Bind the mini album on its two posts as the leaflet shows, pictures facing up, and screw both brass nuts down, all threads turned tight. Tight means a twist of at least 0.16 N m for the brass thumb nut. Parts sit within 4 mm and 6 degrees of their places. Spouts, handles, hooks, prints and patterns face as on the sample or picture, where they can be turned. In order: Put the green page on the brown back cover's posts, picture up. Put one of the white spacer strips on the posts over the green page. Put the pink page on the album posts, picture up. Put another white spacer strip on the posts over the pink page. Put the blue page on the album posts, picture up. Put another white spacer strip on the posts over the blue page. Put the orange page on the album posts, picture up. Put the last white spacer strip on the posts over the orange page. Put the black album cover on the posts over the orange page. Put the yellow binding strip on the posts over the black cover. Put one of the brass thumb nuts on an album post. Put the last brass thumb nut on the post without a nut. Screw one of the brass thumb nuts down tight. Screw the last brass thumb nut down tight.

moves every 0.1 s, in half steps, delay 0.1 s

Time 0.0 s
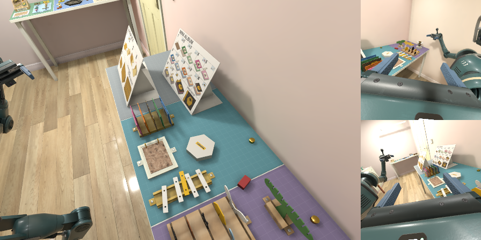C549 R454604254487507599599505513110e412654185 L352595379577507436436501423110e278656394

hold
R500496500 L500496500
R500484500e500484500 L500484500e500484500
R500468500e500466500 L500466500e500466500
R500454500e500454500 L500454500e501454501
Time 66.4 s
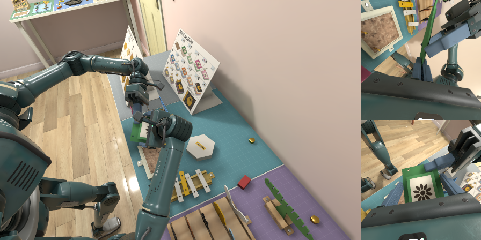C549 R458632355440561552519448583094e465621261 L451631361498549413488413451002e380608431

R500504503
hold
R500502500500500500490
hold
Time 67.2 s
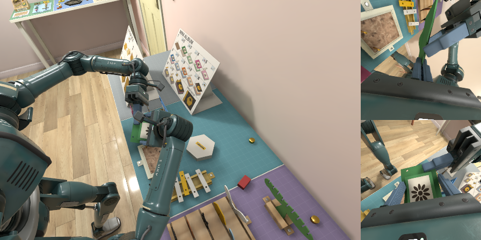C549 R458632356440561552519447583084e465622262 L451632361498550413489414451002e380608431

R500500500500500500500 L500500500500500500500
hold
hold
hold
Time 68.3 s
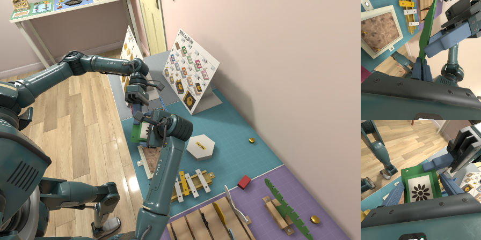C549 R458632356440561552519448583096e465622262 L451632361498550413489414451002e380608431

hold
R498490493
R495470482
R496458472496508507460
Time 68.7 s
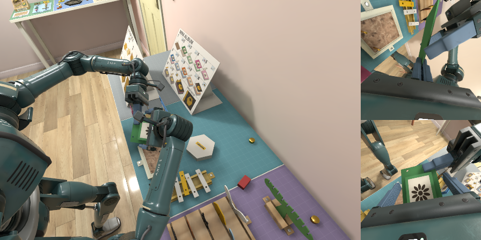C549 R458632356440561552519448583108e465621261 L451632361498550413489414451002e380608431

R502462466486522517460
R507472463477536530460
R510482463472546539460
R510490463470552546460
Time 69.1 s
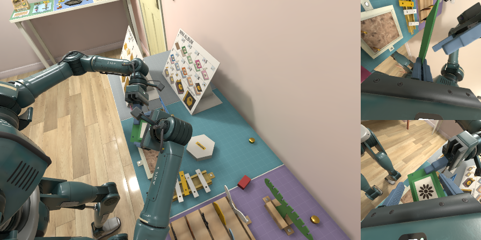C549 R458624349441558555537459583085e465619254 L451632361498550413489414451002e380608431

R509492464469554551460
R507494466471552552460
R507496469472550553468
R506496470474548555500
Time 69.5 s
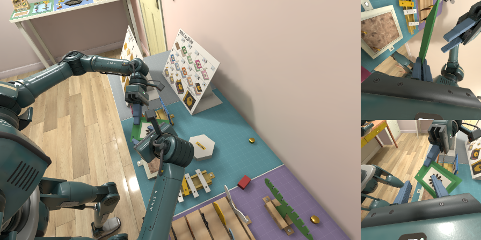C549 R460622341444551566575496566049e463619241 L451632361498550413489414451002e380608431

R505500472474548557500
R505502472478548559500
R503502473481546561500
R503502476482544563500 L498500493500504500500
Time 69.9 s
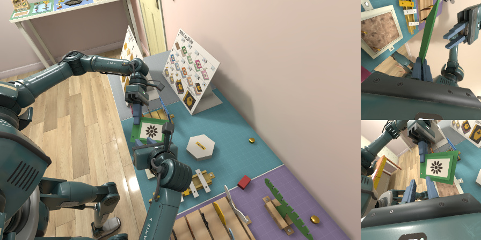C549 R461622335450542576585541533026e459620228 L451632361498550413489414451002e380608431

R502506477484542564500e471494446 L495500485500510500500
R501508479488540565500e470494447 L492500476500516500500
R502506480490538567500 L489500471500518500500
R501508482492536570500 L489500473500518500500
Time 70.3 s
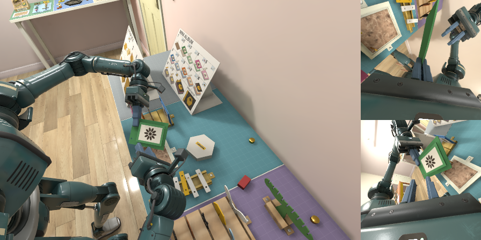C549 R462623330459529586562579502026e453619216 L450632358492550414485414452002e383608429

R499508483495534569500 L492500479500514500500
R501510484497530571500 L494500486500510500500
R500512486500528574500
R498512487502526573500
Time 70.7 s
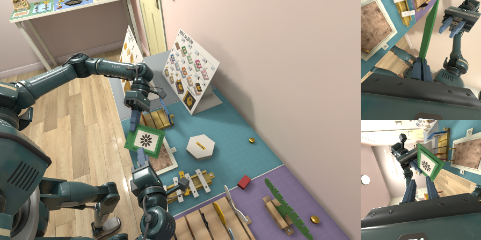C549 R462624326470515594513599488026e446620207 L448632353483550415480414454002e387608427

R498512487505524573500
R500512489508520573500
R500514492510516575500
R498514493511514576500
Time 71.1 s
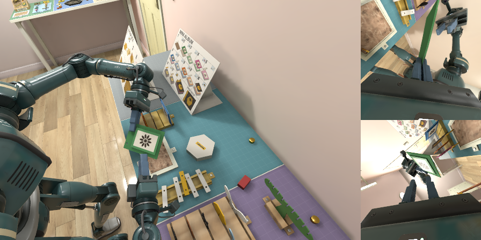C549 R461627324484498599458590495026e439622202 L448632353482550415480414454002e387608427

R498514493514512576500
R498514493517508576500
R497516494520504576500
R497516497520500576500
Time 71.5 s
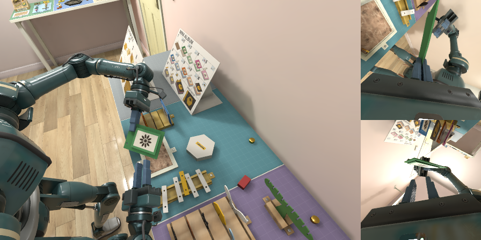C549 R461630322498483599416553507026e434628200 L448632353482550415480414454002e387608427

R499516499521498574500
R499514499524496574500e483532509
R499516501525492573500
R499516501526490571500
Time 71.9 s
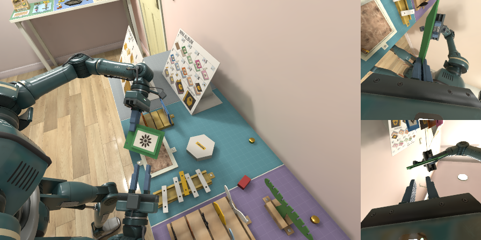C549 R461634321510470595401499510026e429636201 L448632353482550415480414454002e387608427

R499516504526486571500
R499516507528484570500
R500514508529482568500
R499514510531478570500
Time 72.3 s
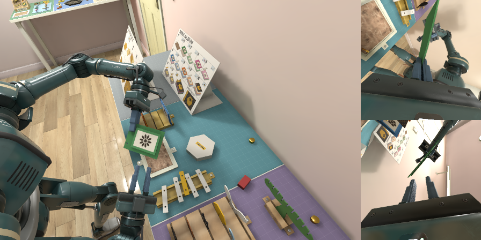C549 R461637322520459589415448495026e427642204 L448632353482550415480414454002e387608427

R500514511531476567500
R502514513529476563500
R500512511527478556500
R500510511523482546500
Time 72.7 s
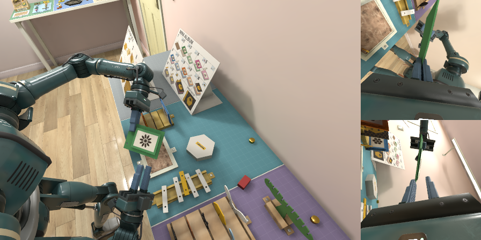C549 R461640324528452583453418468026e427648209 L448632353482550415480414454002e387608427

R500506508518486533500
R502504504511490521500
R500502503505496510500
hold
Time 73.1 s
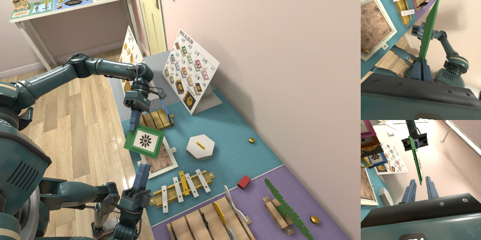C549 R461642326533448579479414453026e427651212 L448632353482550415480414454002e387608427

hold
hold
hold
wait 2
R509494511504498498500
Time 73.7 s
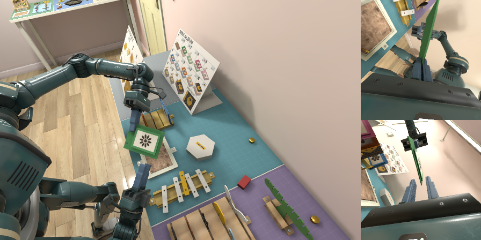C549 R461642326533448579480414452026e427651212 L448632353482550415480414454002e387608427

R516490524507498496500
R518486528507500496500
R515484525
R512484522501500499500
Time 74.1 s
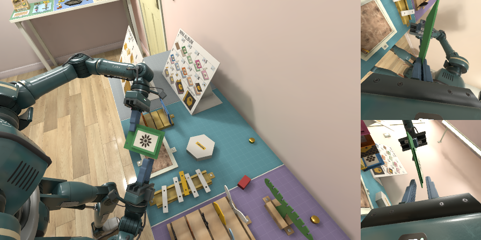C549 R464640331531444577479417449026e429653217 L448632353482550415480414454002e387608427

R509484522
R508484521
R508486518
R505492513
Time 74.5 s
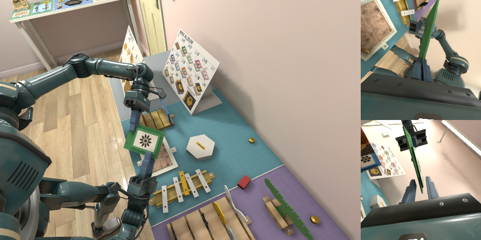C549 R466636335531444577478417448026e431655221 L448632353482550415480414454002e387608427

hold
R500500500
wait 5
R497502497
R496504496501500501500
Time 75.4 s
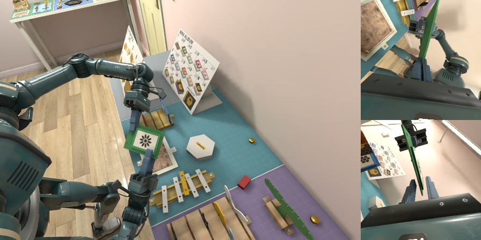C549 R467636336531444577478417448026e431656223 L448632353482550415480414454002e387608427

hold
hold
hold
R499500499500500500495
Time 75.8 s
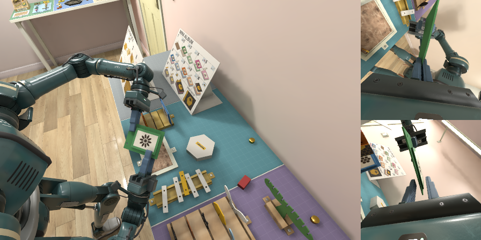C549 R466636336531444576479417448026e431656222 L448632353482550415480414454002e387608427

hold
R500500500500502500495
R500500500500500500495
R500500500500500500495
